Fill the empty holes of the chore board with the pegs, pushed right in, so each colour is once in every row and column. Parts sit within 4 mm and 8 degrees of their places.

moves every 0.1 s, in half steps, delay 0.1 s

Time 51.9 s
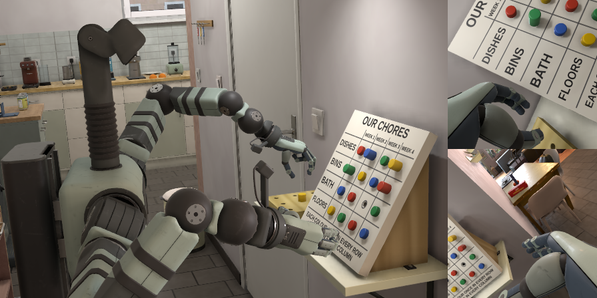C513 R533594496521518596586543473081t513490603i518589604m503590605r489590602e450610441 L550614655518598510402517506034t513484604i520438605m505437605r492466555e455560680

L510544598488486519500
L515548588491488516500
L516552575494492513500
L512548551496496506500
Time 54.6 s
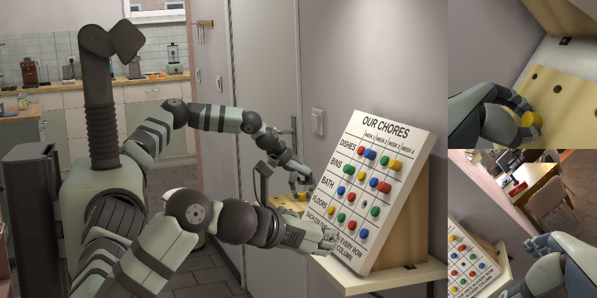C513 R533594496521518596586543473081t513490603i518589604m503590605r489590602e450610441 L554639683499600501400499493019t513478605i520445605m505446606r492466555e463571682

Lt500497499i500501500m500502499
Lt501489498i499502499m500505498r500500499
L498496501t501485496i499504498m500507497r500500497
L498486501
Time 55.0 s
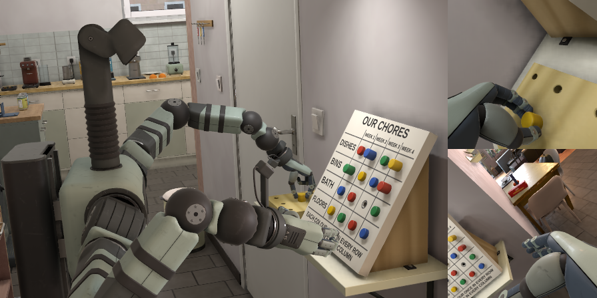C513 R534594496521518596586543473081t513490603i518589604m503590605r489590602e450610441 L554639683499600501400499493018t513478604i520447605m506447605r492466555e463571682

L497470499
L496448495i499506499r500500498
L493432487499500498500m499507498r500500498
L487430458506506492500i499506498m499508497r500500498e477478500
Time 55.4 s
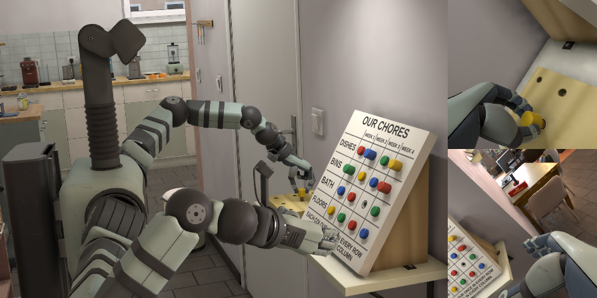C513 R534594496521518596586543473081t513490603i518589604m503590605r489590602e450610441 L554633683499600501400499493017t513476604i520447605m506446605r492466552e462568681

L481434428512512485500t501487497r500500498e466482506
L478444408516516479500i499506498r500500498
L481456400515518478500t501486496r500499498
L487468398517520477500
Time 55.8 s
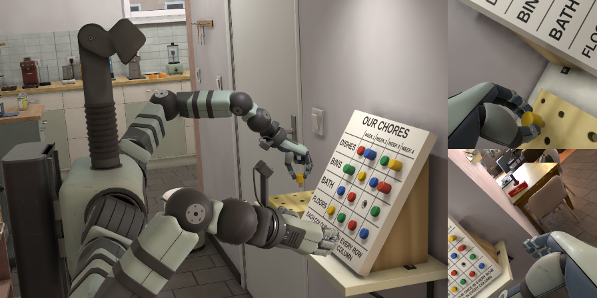C513 R533593496521518596586543473081t513490603i518589604m503590605r489590602e449610441 L551620670509599507400509501017t513477604i520448605m505447605r492466549e456564682

L492474401518520474500t500485496
L495478404518520474500i499507498m500508497r500499499
L495482408517520475500
L497484410517520475500t501484495e523486481
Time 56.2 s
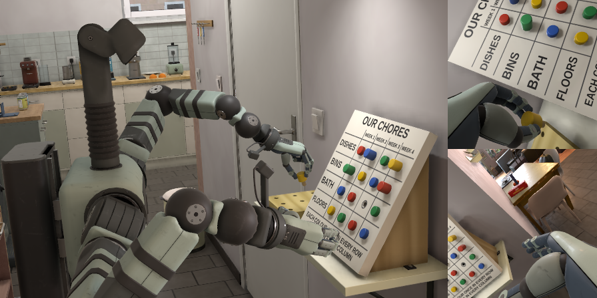C513 R534594496521518596586543473081t513490603i518589604m503590605r489590602e449610441 L550614649529594518405526517016t513476604i520447605m505447605r492465548e455560680

L502486410518520474500r500499499
L504488411518520474500m499509497
L507490413518522474500m499509496
L509492412517522475500
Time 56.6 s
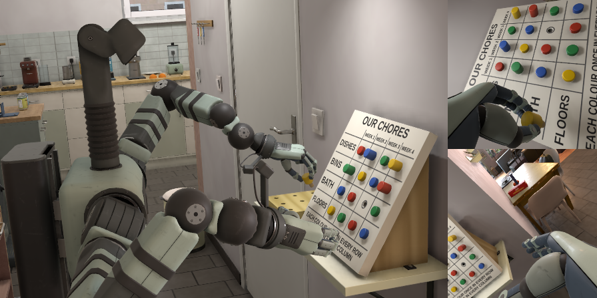C513 R534594496521518596586543473081t513490603i518589604m503590605r489590602e450610441 L552610630549584524415540535016t513476604i520447605m505447606r492464547e460555674

L510492409517520475500
L513494406518520474500
L516496403518520474500e563498444
L522496401517520475500
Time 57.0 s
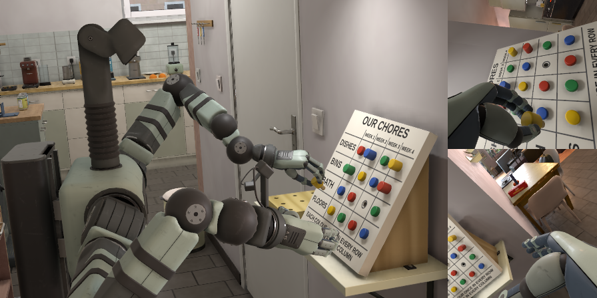C513 R534594496521518596586543473081t513490603i518589604m503590605r489590602e450610441 L555608610567570525430548553016t513476604i520448605m505447605r492464546e471551663

L529498403515518476500
L535504409513516478500
L540510422511512483500
L538514452506508492500
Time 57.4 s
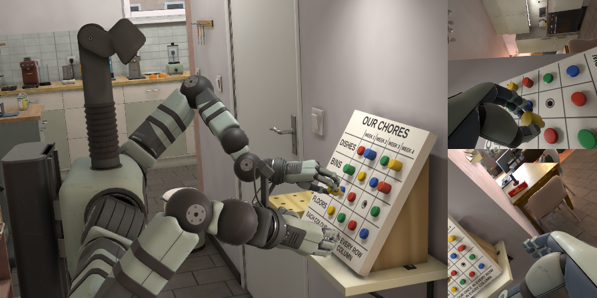C513 R534594496521518596586543473081t513490603i518589604m503590605r489590602e449610441 L562608589581554523447552567016t513476604i520448605m505447605r492464546e484552649

L533514480
L518508498
hold
hold
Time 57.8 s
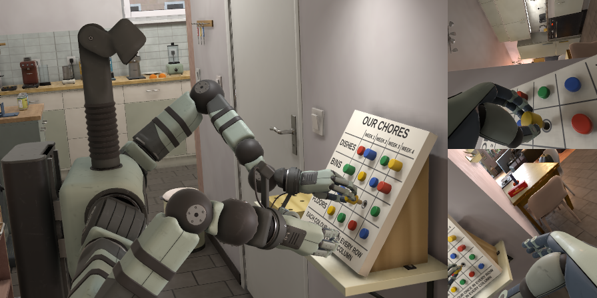C513 R534594496521518596586543473081t513490603i518589604m503590605r489590602e449610441 L569611582584551521451552570016t513476604i520448605m505447605r492464546e489554642

Lt500484495
L498500501t500481494i499509497m500510496
L506506504499500498500t501476491i498512496m500512495
L513510506t501475490m500513494
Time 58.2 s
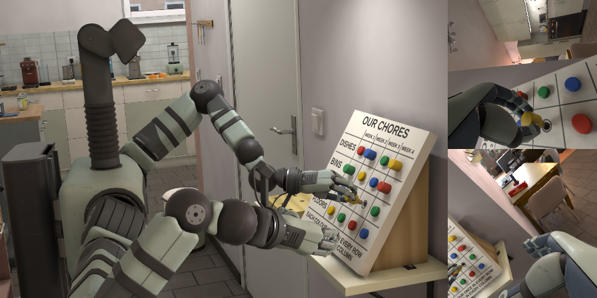C513 R533594496521518596586543473081t513490603i518589604m503590605r489590602e449610441 L569611582584551521451552570016t513476604i520448605m505447605r492464546e489554642

L515510507501500497500t502474490i498512496m500514494
L513508506
L513510506
L516512509
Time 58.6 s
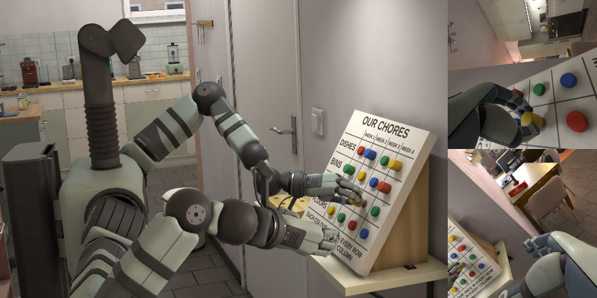C513 R534594496521518596586543473081t513490603i518589604m503590605r489590602e449610441 L572613583584549521452552570016t512476604i520448605m506447605r492464546e490556640

L520514510
L522514509
L516510509
hold
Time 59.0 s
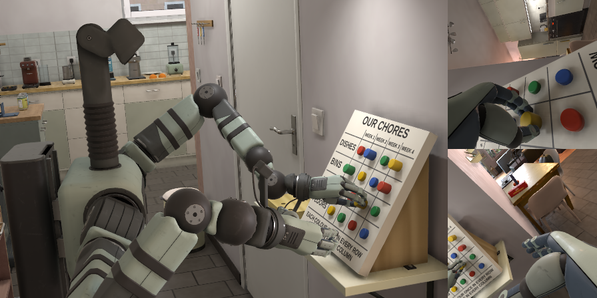C513 R533593496521518596586543473081t513490603i518589604m503590605r489590602e450610441 L575614583585549521452553570015t512476604i520449605m506447605r492464546e492557639

hold
hold
L506504506t503480493i499508497m498511496
L501502504t501493498i500503499m499504499e502506506
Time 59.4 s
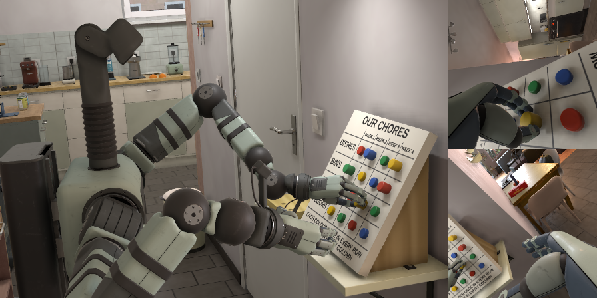C513 R533593496521518596586543473081t513490603i518589604m503590605r489590602e450610441 L575614583585549521452553570015t512476604i520449605m506447605r492464546e492557639

L499498503t500501500i499500500m501500500
L492494501i500499500m501499500
L476486498i500499500
L457474494t500500499i500499500m500499500
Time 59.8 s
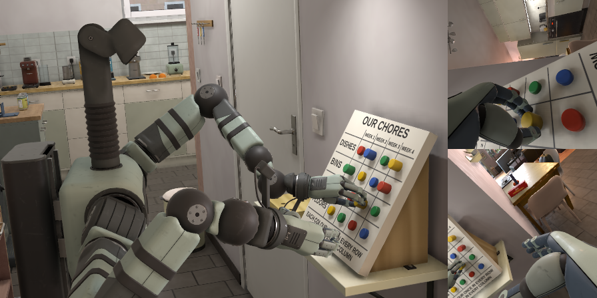C513 R534594496521518596586543473081t513490603i518589604m503590605r489590602e450610441 L574614583584549522451552570020t512479605i520447605m506446606r492464546e492557640

L435460496t500502500i500497500m500497500
L418450504t500506500i500493500m500493500r500501503
L416448515t500508500i500490500m499491499r500502505e464478536
L426452524t501510500i500488500m499490500r500502506e463478532
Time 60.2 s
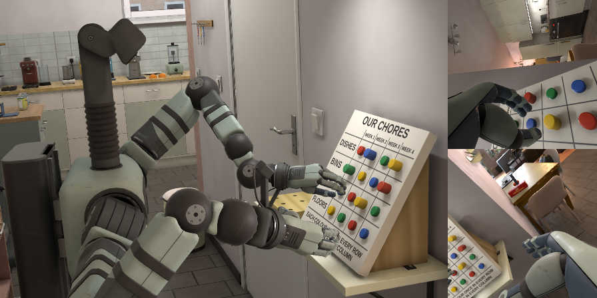C513 R533593496521518596586543474081t513490603i518589604m503590605r489590602e450610441 L560606583584549521452552570027t512482604i520442605m506441606r492465548e486552645

L446464526t501509500i500489500m499490500r500501505e466480523
L467476520500498500500r500500504e475486513
L485488512
hold
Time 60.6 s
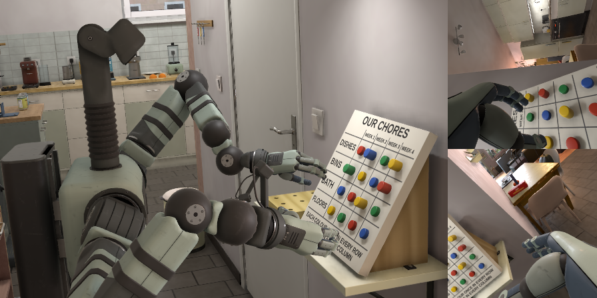C513 R533594496521518596586543474081t513490603i518589604m503590605r489590602e450610441 L551599587584549521452553570048t513491604i520430605m505430605r492466554e479548651

hold
hold
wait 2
L496498501
hold
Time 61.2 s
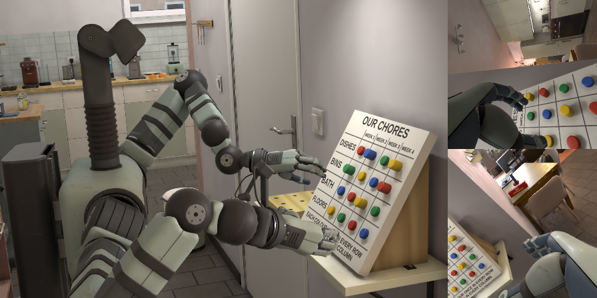C513 R534594496521518596586543473081t513490603i518589604m503590605r489590602e450610441 L551599587584549522451552570050t513492604i520430605m505429605r492466555e478548651

hold
hold
hold
hold
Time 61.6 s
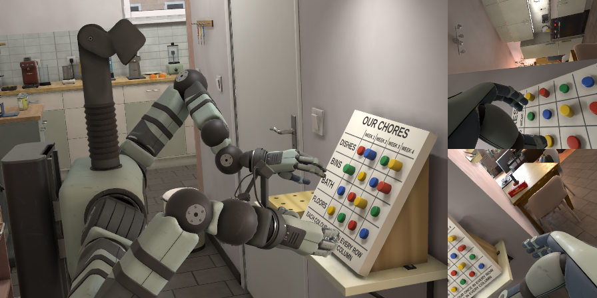C513 R534594496521518596586543473081t513490603i518589604m503590605r489590602e450610441 L550599587584549522451552570050t513492604i520430605m505429605r492466555e478548651

hold
hold
hold
hold
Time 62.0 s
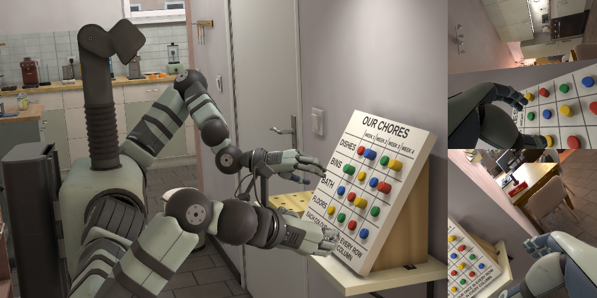C513 R534594496521518596586543473081t513490603i518589604m503590605r489590602e450610441 L550599587584549522451552570050t513492604i520430605m505429605r492466555e478548651

done
